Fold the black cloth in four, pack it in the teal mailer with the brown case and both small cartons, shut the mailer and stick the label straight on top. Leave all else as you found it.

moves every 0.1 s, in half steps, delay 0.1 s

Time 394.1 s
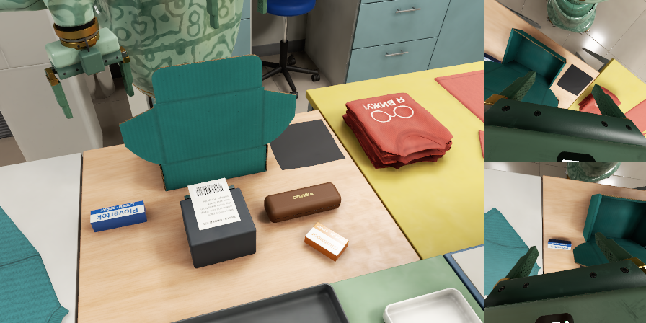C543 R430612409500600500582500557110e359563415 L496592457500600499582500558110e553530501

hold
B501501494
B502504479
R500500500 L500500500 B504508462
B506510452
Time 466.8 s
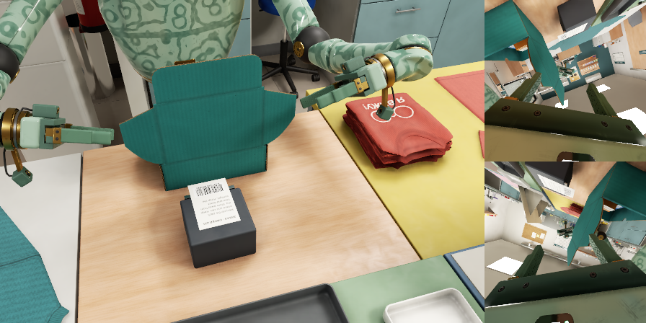C543 R441613386596524516473556578089e364609445 L530613410410524465517444419089e541622487

R510498506 L496498502
R508500504 L492500500
R508500504 L492498500
R506500504 L492498500
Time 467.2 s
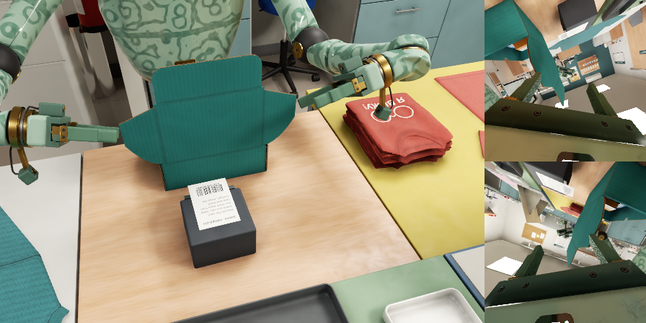C543 R444613387596524516473556578089e365610445 L528613410409524465517444419089e540623487

R506498504 L494498500
R508498504 L492500498
R500498500 L500500500
hold
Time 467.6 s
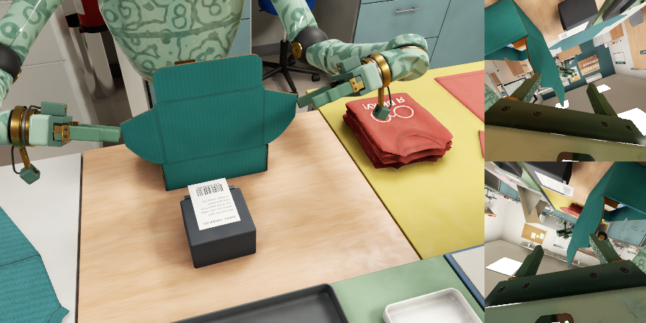C543 R444613387596525516472556578089e365610445 L528613410409524465516444419089e541623487

L500498502500498500500
L500498502
hold
hold
R504500502 L494498500
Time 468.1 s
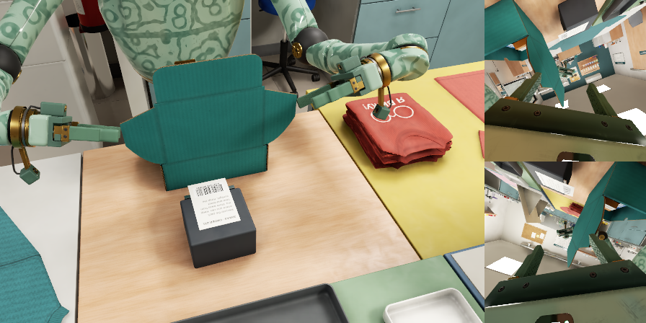C543 R444613387596524516473556578089e365610445 L528613410410524465517444419089e540623487

R508500506 L490500500
R508500514502500500500 L486500506502498502500
R506502526506502500500 L480502516506496504500
R509504542510504500500 L470504530510496506500
R515506554514504500500 L459504539512496506500
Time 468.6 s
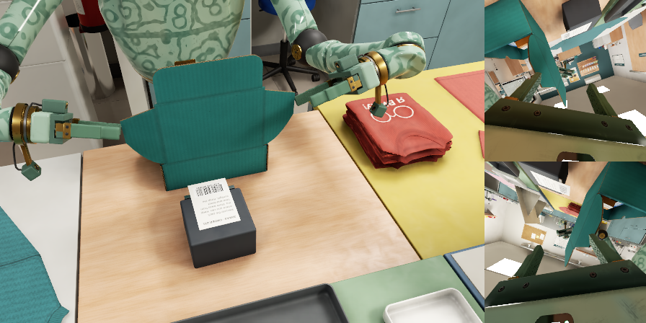C543 R444613392595525516473552581089e361612448 L526613414410525465518448416089e540627490

R523508556516504500500 L449506537514494508500
R531508550516506502500 L444508527516494508500e462540527
R543506541516506502500 L440508513516494508500
R550506531516504502500 L440506501514496506500
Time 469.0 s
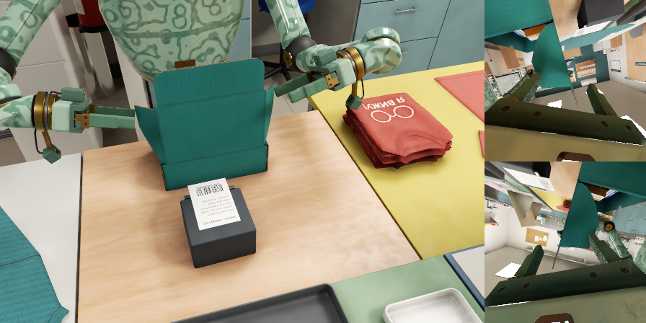C543 R450615403596524516475542587089e358615452 L515615420410524464524459412089e534634496

R554506521514504502500 L442504489510496504500
R554502511510504502500 L446504481508498504500
R544500505 L458502483e462500487
R532498502 L472500486
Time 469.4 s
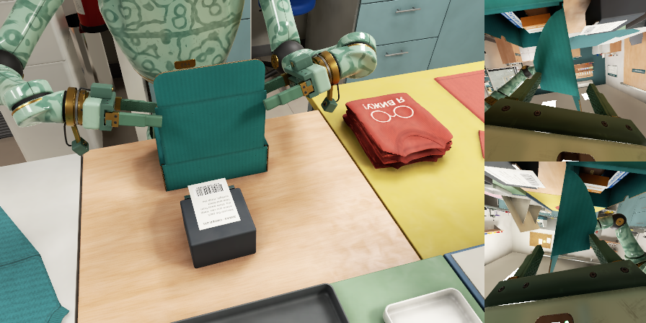C543 R460616406596524516476535591089e361617451 L505616417410524465526465410089e528636495

R516498502 L486498492500498500500
R506498502 L494498498
hold
R500500502500500500473 L498500502500500500473
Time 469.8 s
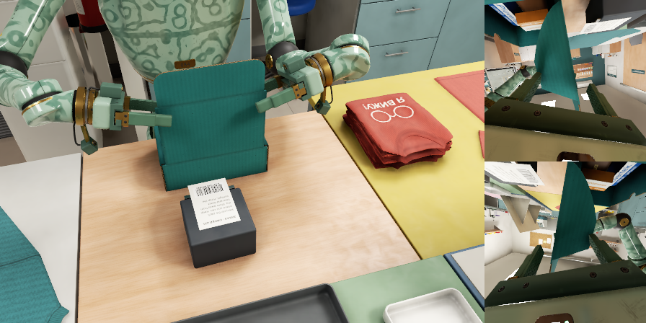C543 R463615406596524516476535591089e364617450 L502615415410524464526465410089e525635493

hold
hold
L500498500
hold
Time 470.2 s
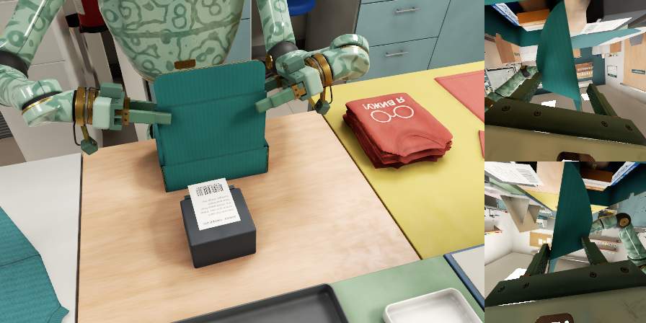C543 R463616406596524516476535591062e364617450 L502616416410524465526465410074e525635493

hold
R500498502500500500488 L500500502500500500488
R496498510498500500500 L498500512498498500500
R492500520494502500500 L496500522494498500500
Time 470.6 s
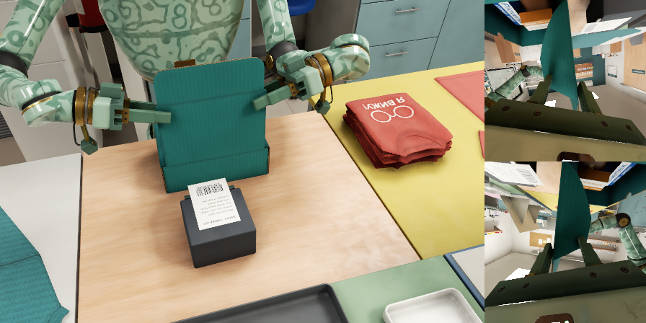C543 R463616406596525516476535590050e363617450 L502616416410524464527465410050e525636494

R490500526492502498500 L494500526492498498500
R490500524492502498500 L494498526492500498500
R494498514 L498498516
hold
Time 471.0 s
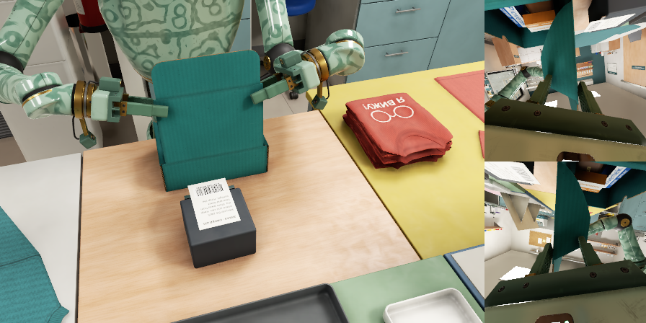C543 R461616411596525514477540589050e359619454 L501616421410524462527460412050e524639498

hold
hold
hold
Le520502510
Le548502521
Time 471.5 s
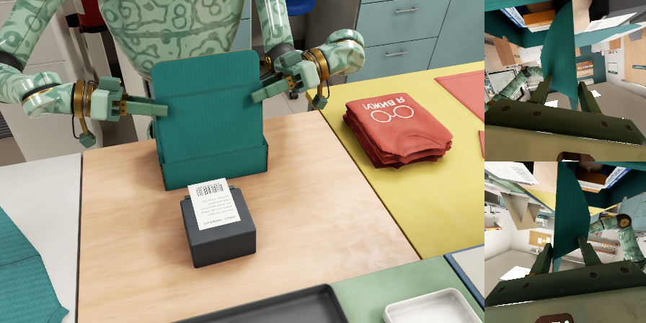C543 R461616411596525514477540589050e359619454 L501616421410523463526461412050e526639499

Re496494498 L500500502e562498527
Le566492529
R500498502500500500500 L500500502500498502500e568488527
R500502504498500500500 L502502504498498500500e560488527
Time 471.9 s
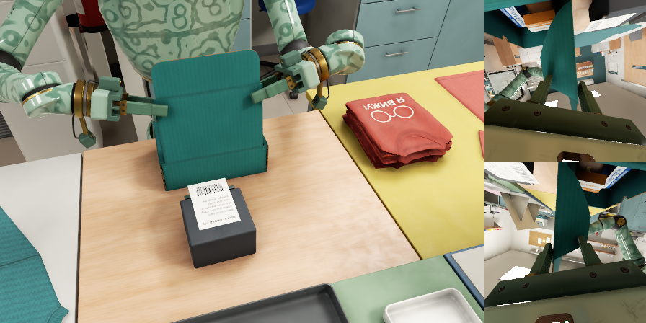C543 R461616411596525514477540589050e359618453 L501615421410523463526460412050e540637504

R500508516490502500500 L500508516490498498500e529504534
R498516532478506498500 L494516532480498498500
R493532550466510497500 L487530550466496497500
R489544558456514495500 L483542558456496495500
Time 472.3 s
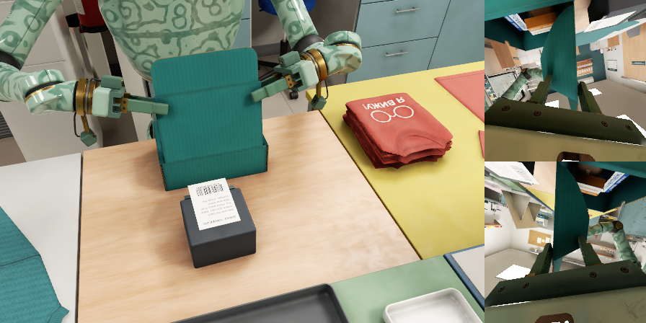C543 R461617414596525510479547586050e356620456 L501617424411521460527454415050e543639510

R489554556452514491500 L481552558452496495500
R491558548454514491500 L483556548454496495500
R493552534464512493500 L487550534462496497500
R496536520474510492500 L492538520474498498500e446516531
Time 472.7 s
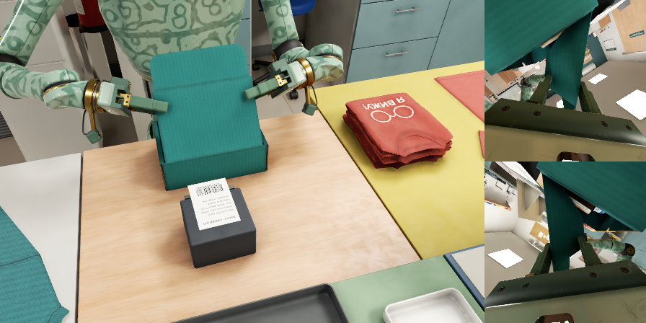C543 R458628426598520493490574567050e349629474 L498628436413511452527428436050e529649527

R500520508 L496520508486500498500
L498508502
R500500498500500500500
R500500500
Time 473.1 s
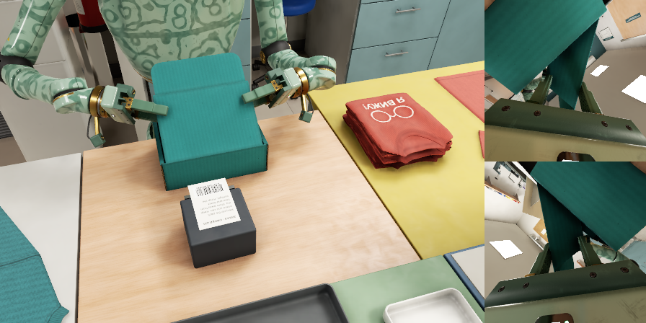C543 R458633428598516487495581558050e349634482 L497633438414506450526420446050e522651531

L500500500502502498500
L502498502504506492500
L502494504506510484490
L504488500508514482500
